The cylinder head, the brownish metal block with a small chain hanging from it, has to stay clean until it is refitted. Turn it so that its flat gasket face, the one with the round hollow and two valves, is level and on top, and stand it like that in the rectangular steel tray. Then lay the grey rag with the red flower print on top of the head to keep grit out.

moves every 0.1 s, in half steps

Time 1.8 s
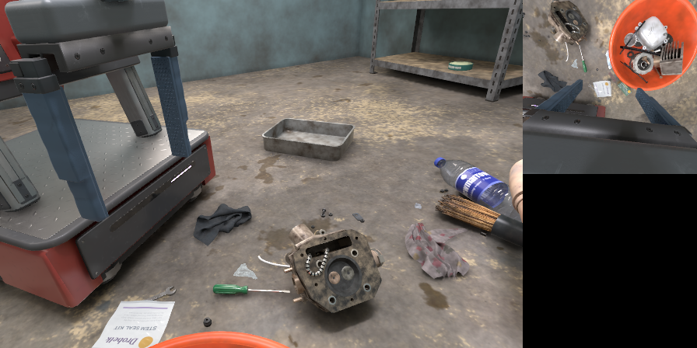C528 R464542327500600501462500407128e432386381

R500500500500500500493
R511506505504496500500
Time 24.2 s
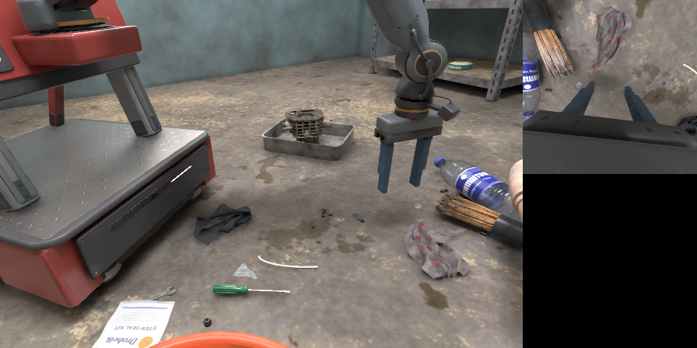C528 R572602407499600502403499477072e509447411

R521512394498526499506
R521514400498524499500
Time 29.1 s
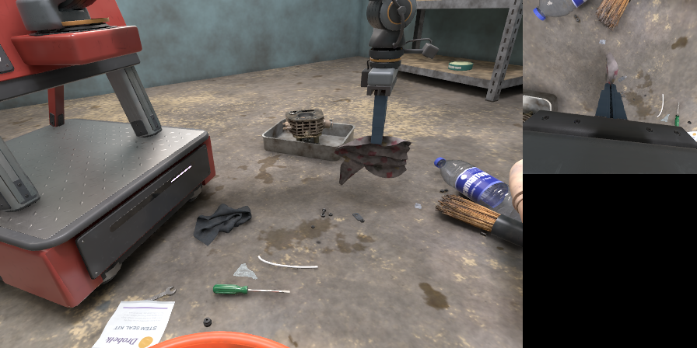C528 R563580432500600500464500407002e499426425

R483496571502422501500
R481496570500422500500
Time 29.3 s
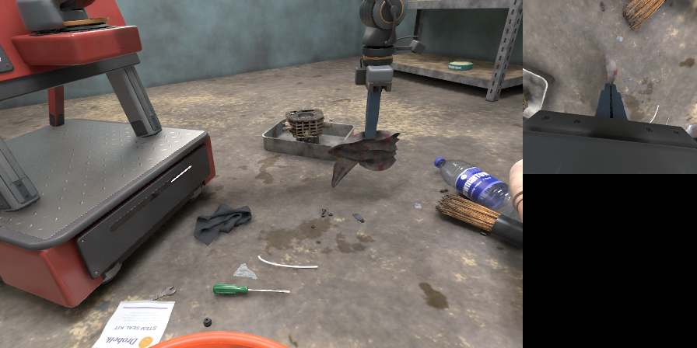C528 R561580439500600500492500400002e498425429

R480496572500422500500
R482496573500422500500
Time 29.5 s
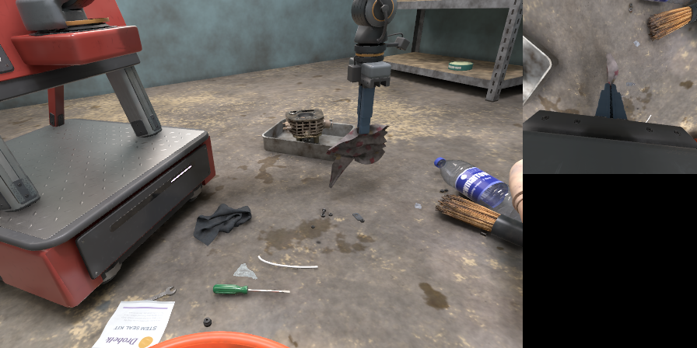C528 R559579447499600500521500402002e497424434

R483496571502422501500
R481496570502422501500
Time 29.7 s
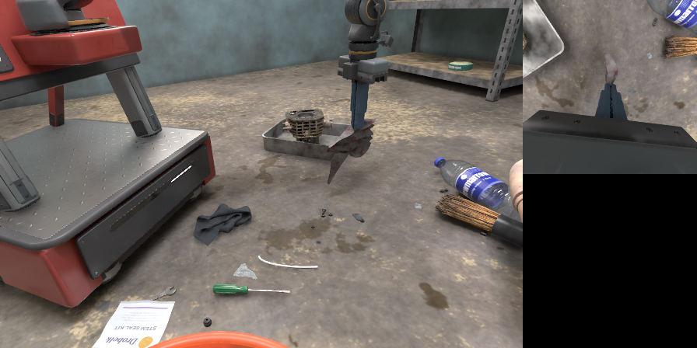C528 R557579454499600500548501412002e496424438

R481496570501422498500
R480496572501422498500
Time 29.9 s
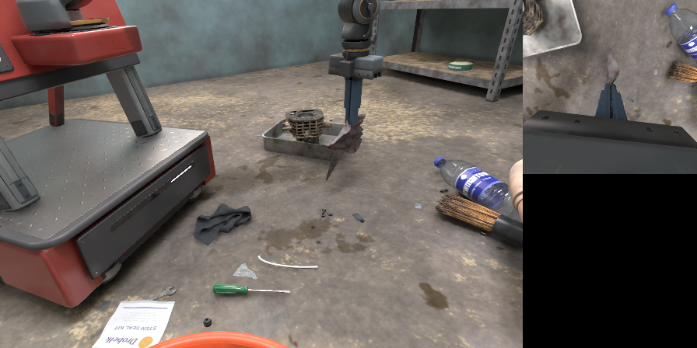C528 R555579462500600500572500430002e494424442

R480496572500422500500
R483496571500420500500
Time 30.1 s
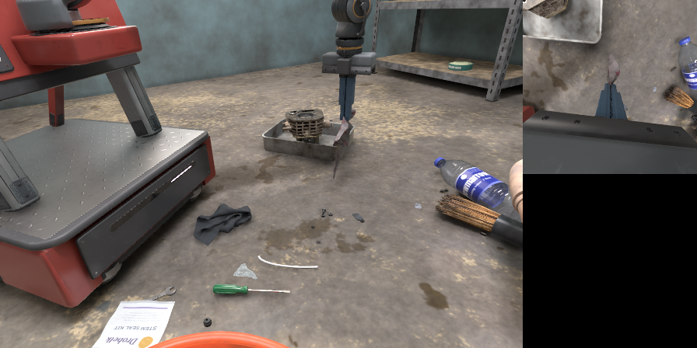C528 R553578470500600500589500454002e493423447

R483496571500420500500
R481496570502422501500
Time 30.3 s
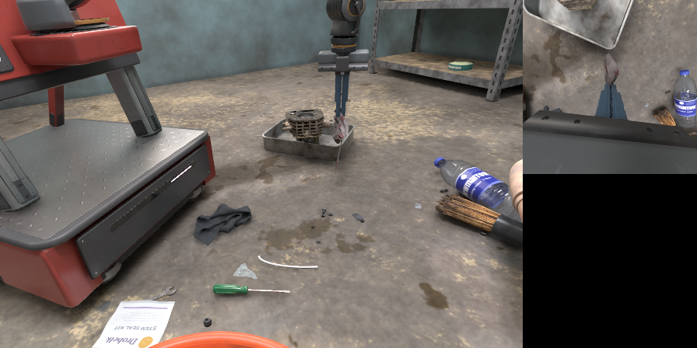C528 R551578477500600500598500482002e491424451

R480496572502422501500
R480498572501422498500
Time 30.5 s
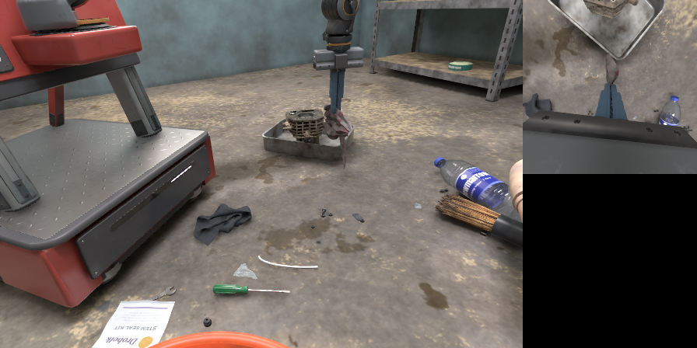C528 R549578485499600500599501511002e490424455

R481498570501422498500
R483496571502422501500
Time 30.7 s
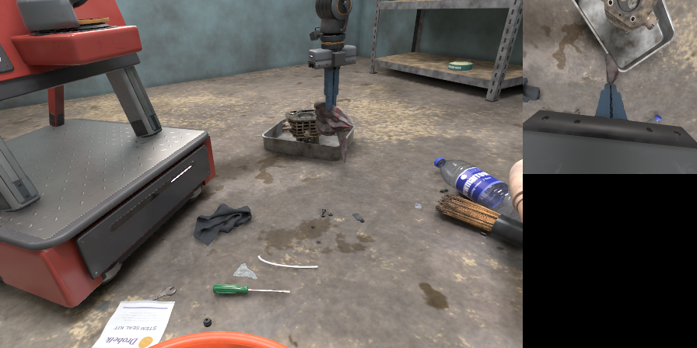C528 R547577493500600500592500539002e488425459

R483494571502422501500
R481496570501422498500
